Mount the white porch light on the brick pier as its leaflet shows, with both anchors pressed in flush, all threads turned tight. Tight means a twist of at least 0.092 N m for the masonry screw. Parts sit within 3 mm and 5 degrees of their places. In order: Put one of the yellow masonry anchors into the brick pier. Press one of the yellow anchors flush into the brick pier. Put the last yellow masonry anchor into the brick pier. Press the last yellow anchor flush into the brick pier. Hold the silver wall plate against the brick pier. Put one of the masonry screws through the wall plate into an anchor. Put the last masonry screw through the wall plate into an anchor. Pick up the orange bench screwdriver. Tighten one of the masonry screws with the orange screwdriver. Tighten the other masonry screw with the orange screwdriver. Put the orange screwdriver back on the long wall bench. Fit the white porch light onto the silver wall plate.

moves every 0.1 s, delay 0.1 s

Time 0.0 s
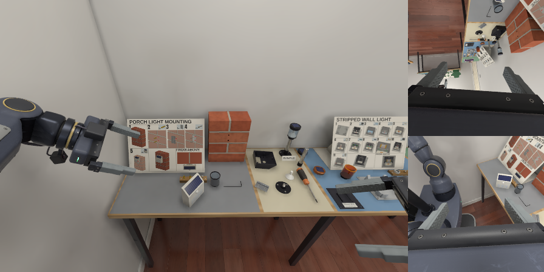C536 R566578293421555526531499595110e585546204 L455578336578557525484479597110e429544246

hold
B502497503
B507489509
B513479518
B520469527
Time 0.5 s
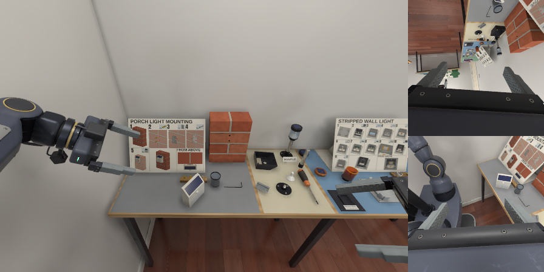C536 R566578293421555527531499595110e586546204 L456578336578557525484479597110e430544246

B525461534
B530453540
B533450544
B535448545
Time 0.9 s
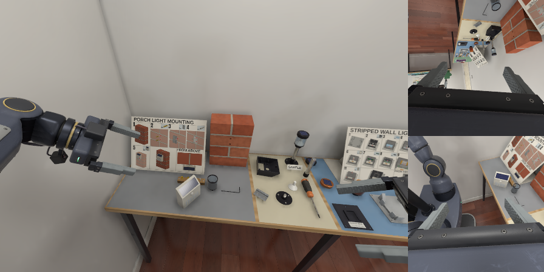C536 R566578293421555527531499595110e585546204 L455578336578557525484479597110e429544246

R499500501 L499500501 B535448546
B533449544
B531452542
B527459536
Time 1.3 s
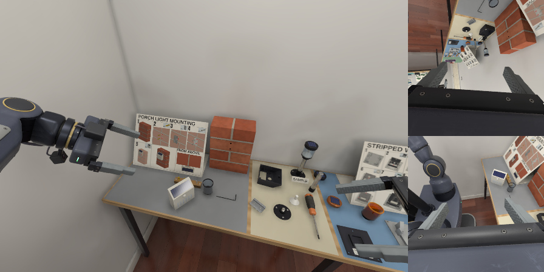C536 R565578293421555526531500595110e585546204 L455578336578557525484479597110e429544246

B521468528
B515477520
B508487512
hold
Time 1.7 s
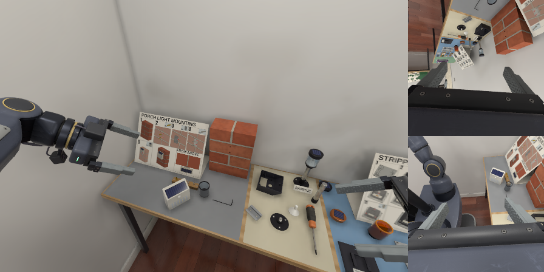C536 R565578293421555526531500595110e584546203 L455578336578557525484479597110e428544245

hold
hold
hold
hold
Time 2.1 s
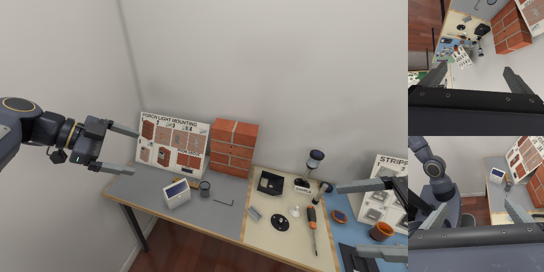C536 R566578293421555526531500595110e585546204 L455578336578557525484479597110e429544246

hold
hold
L503516511501505505488
L506533524503511510476
L507540530503514512500
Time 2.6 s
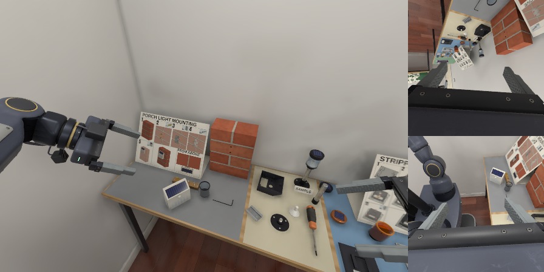C536 R566578293421555526531499595110e585546204 L456582340576561521491477597110e429542254

L506538529504513512463
L506538529504513512500
L506537528504512512469
L506538528504512512500
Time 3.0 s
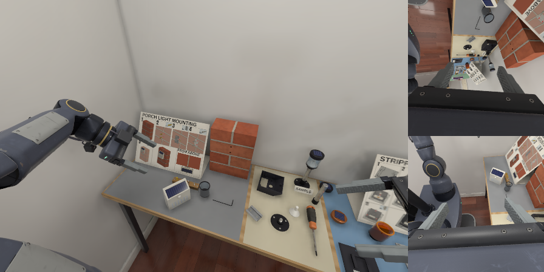C536 R566578293421555526531499595110e585546204 L459600352568573510515473595070e432541273

L505537528504513512486
L505537528503513512500
L505538528503513512488
L505538527504512512500
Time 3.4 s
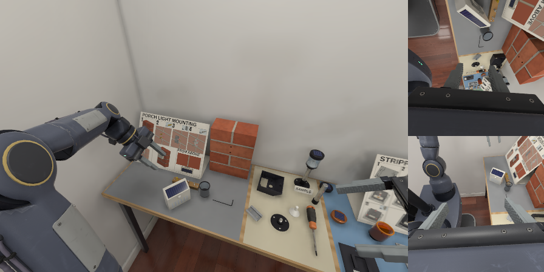C536 R566578293421555526531500595110e585546203 L461616365555584501539474588043e438543292

L505538527504512512488
L505538527504512512500
L504538527504513512497
L504538526504513512500
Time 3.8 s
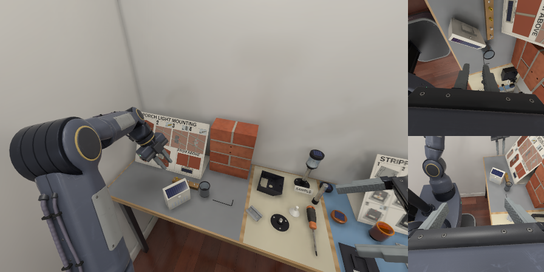C536 R566578293421555526531500595110e585546203 L464634377538592497559478577022e445550309

L504538525504512511500
L503539525504512511500
L503541525504513512500
L503541523504513512500
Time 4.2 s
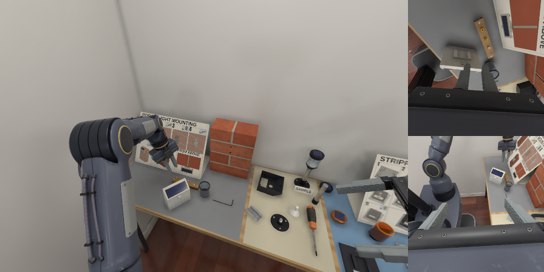C536 R565578292421555526531499595110e585546203 L465651389521598496577486563022e453560323

L502540521504512512500
L501539518504512511500
L501536515504511510500
L500521509503506506500
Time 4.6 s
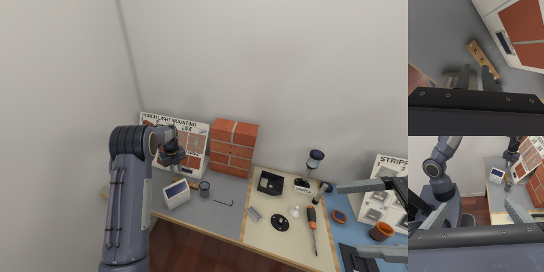C536 R565578292421555526531500595110e585546203 L466669398503600498588498547022e461570333

L500505502
hold
L500499499500500500500
hold
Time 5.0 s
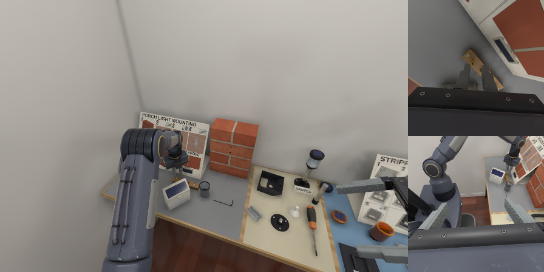C536 R565578292421555526531500595110e585546203 L466673399500600500590500544022e462571334

hold
hold
hold
L499499498
L499498498
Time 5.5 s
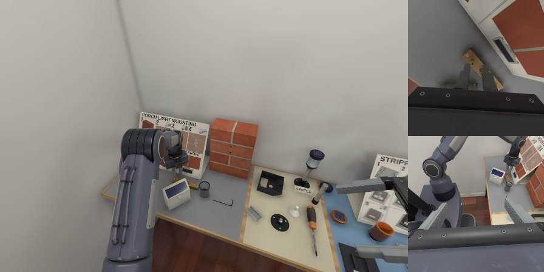C536 R565578292421555526531500595110e585546203 L466673399500600500590500544022e462571334

hold
hold
hold
L496507498
L494514497
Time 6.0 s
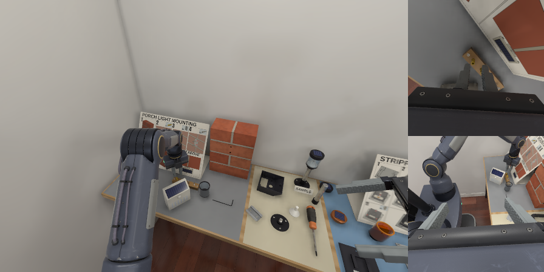C536 R565578292421555526531500595110e585546203 L466673399500600500590500544022e461571334

L495516498
L498514499
L500508499
hold
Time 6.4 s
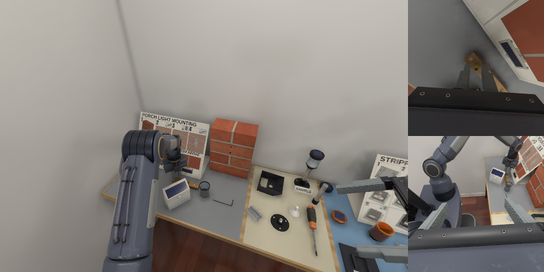C536 R565578292421555526531500595110e585546203 L464679399500600500590500544022e461574336

hold
L500499499500500500478
hold
hold
hold
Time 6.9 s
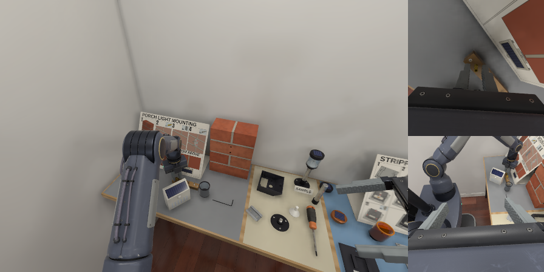C536 R565578292421555526531500595110e585546203 L465680399500600500590500544018e461574336

hold
hold
hold
hold
L499489499
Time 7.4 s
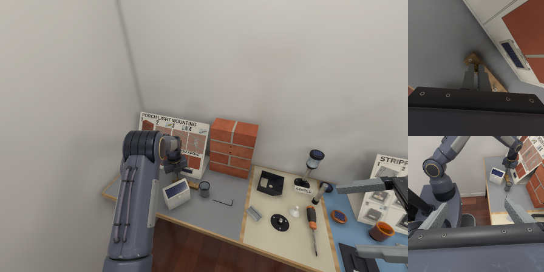C536 R565578292421555526531500595110e585546203 L465680399500600500590500544007e461574336

L500478499501500500500
L504474499504501498500
L508475499507503496500
L513476499511504495500
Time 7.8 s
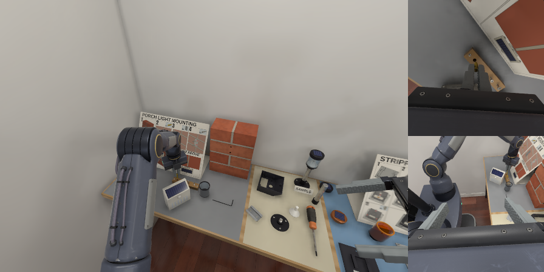C536 R565578292421555526531500595110e585546203 L466670399503600505591495542007e460567331

L518477499514505493500
L521479498516506492500
L523481497516505492500
L525482496516504492500
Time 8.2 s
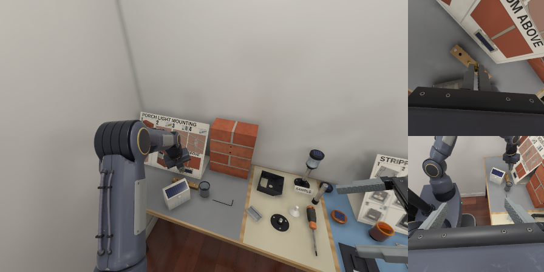C536 R565578292421555526531500595110e585546203 L475661398514595527592477532007e455557321

L526483496516504492500
L526485496517503492500
L527486496517503492500
L527486496516502492500
